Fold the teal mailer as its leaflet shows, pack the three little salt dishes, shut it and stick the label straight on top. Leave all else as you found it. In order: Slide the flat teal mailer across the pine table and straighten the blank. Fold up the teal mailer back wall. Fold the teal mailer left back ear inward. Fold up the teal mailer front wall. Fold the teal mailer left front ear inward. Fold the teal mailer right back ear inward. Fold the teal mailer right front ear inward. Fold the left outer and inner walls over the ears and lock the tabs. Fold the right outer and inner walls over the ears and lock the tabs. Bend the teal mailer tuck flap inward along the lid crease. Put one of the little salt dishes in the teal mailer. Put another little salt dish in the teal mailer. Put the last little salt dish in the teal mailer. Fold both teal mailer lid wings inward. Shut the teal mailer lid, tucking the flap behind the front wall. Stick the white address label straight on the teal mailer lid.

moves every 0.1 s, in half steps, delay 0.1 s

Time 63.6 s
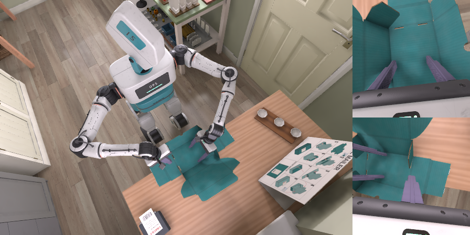C566 R466769300530595498418525449000e371705305 L503792314458588476450500587090e553718400

R437516584510498489500e411516531
R438522582511498487500
R444534574511498485500
R462566545509498487500
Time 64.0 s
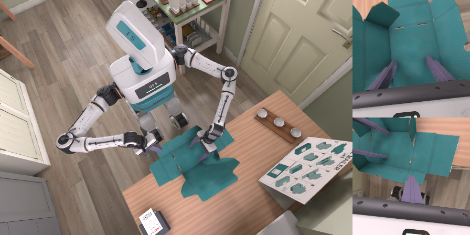C566 R450773321540591505421537451000e345712314 L503792314458588476450500587090e553718400

R485588514510498489500
R505574488507498494500
R518544473
R519504462500500500500
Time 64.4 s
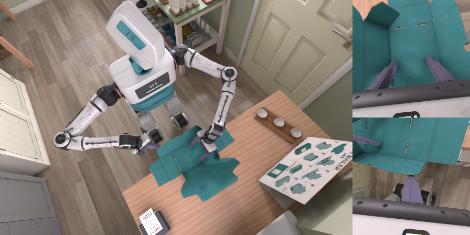C566 R447789323546588510425545452000e343718315 L503792314458588476450500587090e553718400

R518474456
R526464456e525478485
R538468464e534482479
R549476473e548486476
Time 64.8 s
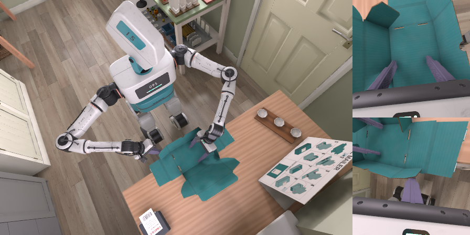C566 R453784314546588510425545452000e348715312 L503792314458588476450500586090e553717400

R556484486 Le499506496
R560492501
R559502514
R550512529
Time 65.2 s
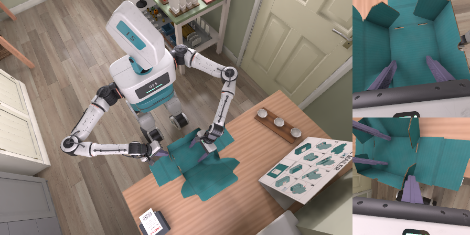C566 R465781313546588510425545452000e361712307 L503792314458588476450500586090e553717400

R543518539
R532528546
R521532544
R511522526
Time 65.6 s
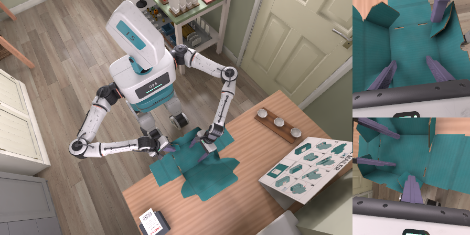C566 R473785322546588510425545452000e369714304 L503792314458588476450500586090e553717400

hold
hold
hold
R501476481499500513500
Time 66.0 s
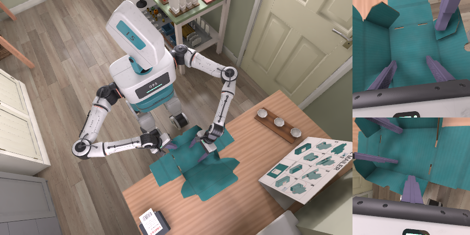C566 R474787324547588509425545452000e370714304 L503792314458588476450500586090e553717400

R503452462496500526532
R507446453493500531500
R508458449493500531500 L501520504
R508482440493500531500 L501504504
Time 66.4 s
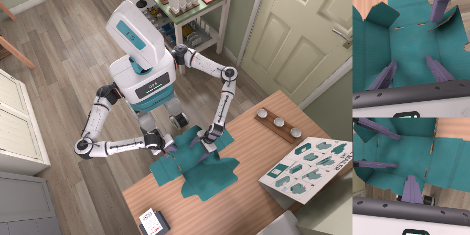C566 R474777316530595506418529451000e382705303 L503792314458588476450500586090e553717400

R506510433495500530500 L501480506503500495500
R498534441493500531500 L510446514507500488500e495450497
R489550455493500529500 L520420522513500478538e489426497
R489562472495500520500 L533420531515500471500e484424496
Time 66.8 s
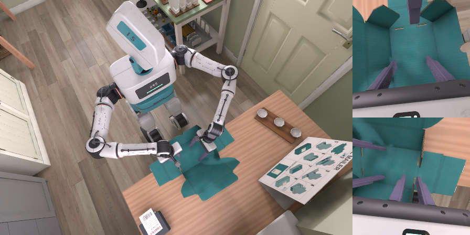C566 R475781303507600502414507450032e397705304 L504784316464591479450500586090e552708400

R494568485496500509500 L542430535515500471500e483430498
R497552497497500503500 L553442538515500471500
R500532500 L560456543518500473500
R500522500 L568478543518500473500
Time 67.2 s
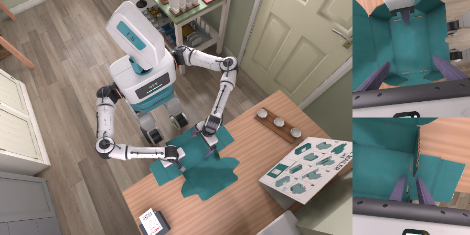C566 R473793301500600500414500449032e400710304 L514770324485598491450501586128e549695401

R500520498 L570498540516500473500
R498520500 L546504526510500483500
L516504506
R498520500
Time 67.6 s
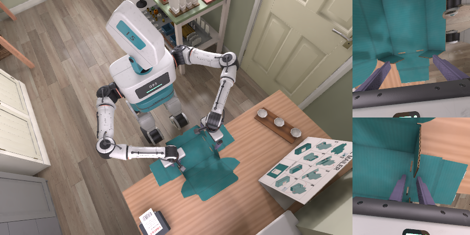C566 R474794301500600499414500449032e400710304 L525768332500600500450500586128e549693402

hold
hold
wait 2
L499502496
hold
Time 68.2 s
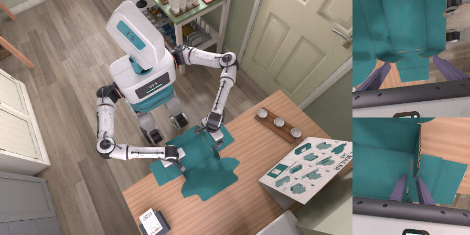C566 R474794301500600499414500449032e400710304 L525768331500600500450500586128e549693402

hold
hold
L498520500e500500500
L497536503500502500500
L497528503
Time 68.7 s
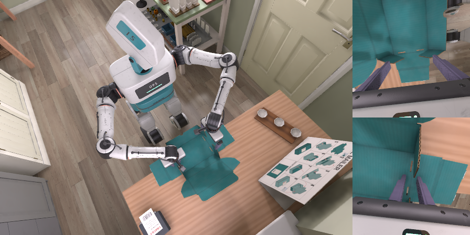C566 R474794301500600499414500449032e400710304 L525771332500600500450500586128e549694402

L500512500500500500486
L501516498
L502518493500500500463
L502522493
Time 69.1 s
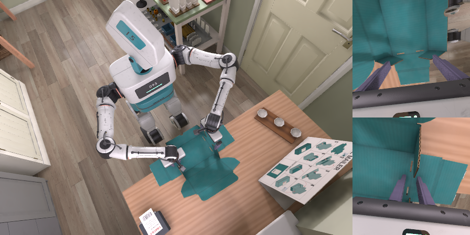C566 R474794301501600499414500449032e400710304 L525772331500600500450500587127e549694401

L499526494500500500460
L495526497502500501460
L495524497502500501460
L495524497502502501476
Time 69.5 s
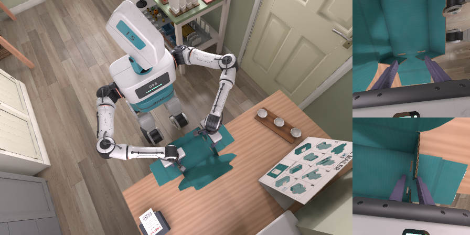C566 R474794301500600499414500449032e400710304 L524774330500600499450501586062e549695400

L497522497500502502477
L497526497
L499520496500500500485
R500516502 L498524499
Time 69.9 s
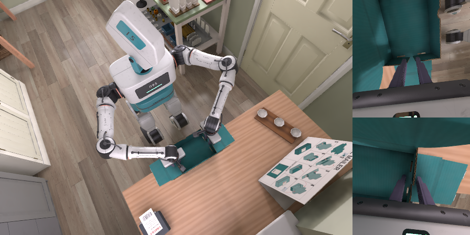C566 R474794301500600499414500450032e400710304 L524777330500600499450501587017e548697399

R501510504 L497518497
R503504505
R505500505502502501468
hold
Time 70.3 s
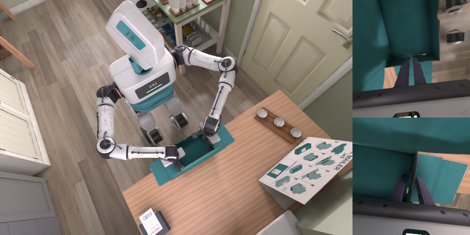C566 R474793301500600500414500450032e401710304 L523778329500600499450501587012e548697399

R502500500500500500500
hold
hold
hold
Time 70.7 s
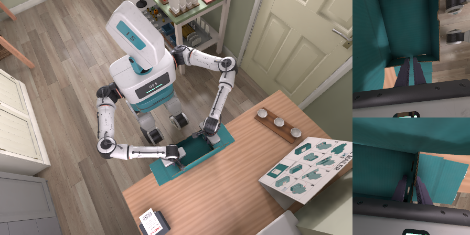C566 R474793302500600500413500450004e401710304 L523778329500600499450501587012e548697399

L500512502
R501508498e502494501 L500486502
R500514498e504498501 L503462505502498501488
R498522500 L514464513502486508500
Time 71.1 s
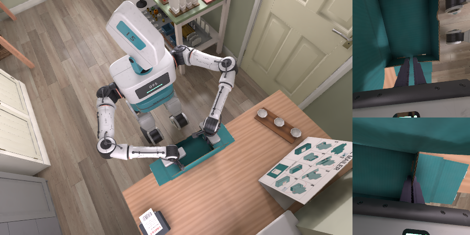C566 R474793301500600500413500450002e401709304 L523777330500600500450500587013e548697399

R498528500 L524484523502474516500e524496537
R499530502 L530498530502470518500
L530498530502470518500
L530498530502468518500
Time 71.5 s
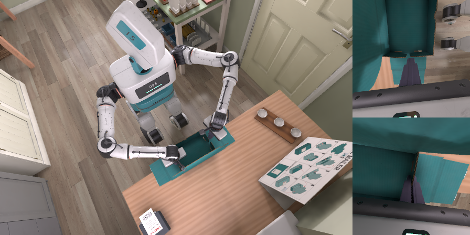C566 R475793301500600500413500450002e402709304 L528772335489599500435493576000e554696409

L530500530502468518500
L530502530502470518500
L528504530503470520500
R496530501 L528508530503468520500
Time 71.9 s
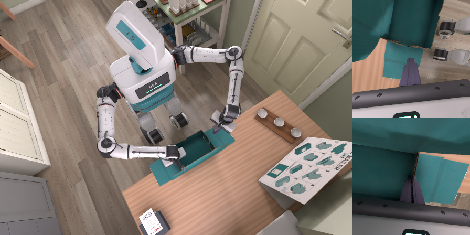C566 R475793301500600500413500451002e402709304 L534772343476597496421483558000e560700420

L528510528504468517500
L528512528504470517500e514512548
L528514530502470518500
L526514531502470518500
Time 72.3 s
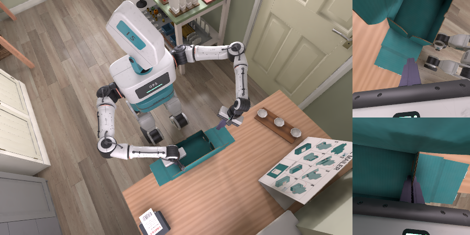C566 R475793301500600500413500451002e402709304 L540773350464593491412470538000e564704432

L526514531502470518500
L526514531502470518500
L528514530502468518500
L528514528504468517500
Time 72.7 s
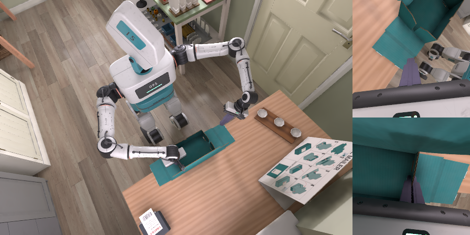C566 R475793301500600500413500450002e402709304 L546776357455587482411457516000e565709444

L526514529504470517500
L526516529502470518500
L525518527502470518500
L522522523502470518500
